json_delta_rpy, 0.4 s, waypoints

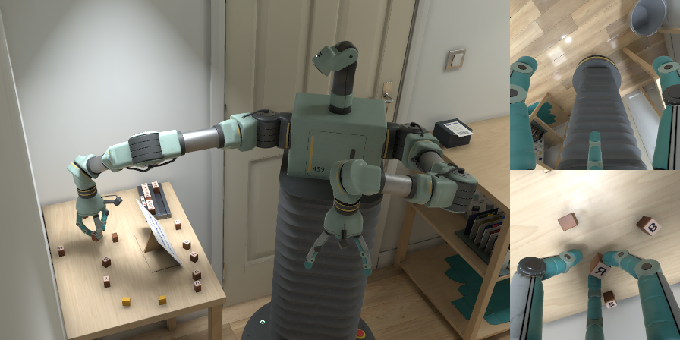R 180 -742 67, 4 9 -100, 94 -35 1, 28, tips 0 -26 147, 17 10 147, -17 9 146. L 487 21 358, 0 0 -100, 50 -87 0, 142, tips 0 82 147, 71 -41 147, -71 -41 147. Base. Camera 1628 -70 1361, -82 -9 -56, -13 99 4

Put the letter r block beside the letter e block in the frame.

{"right": {"position": {"x": -106.1, "y": 42.5, "z": 6.0}, "rotation": {"roll": 3.2, "pitch": -1.1, "yaw": -46.3}, "grip": 0.09, "thumb": {"thumb_x": 0.0, "thumb_y": -0.1, "thumb_z": 0.0}, "index": {"index_x": -7.0, "index_y": -0.4, "index_z": -2.1}, "middle": {"middle_x": 7.6, "middle_y": -1.1, "middle_z": -2.8}}, "left": {"position": {"x": -0.8, "y": -0.5, "z": 0.2}, "rotation": {"roll": -0.1, "pitch": 0.0, "yaw": 0.0}}}
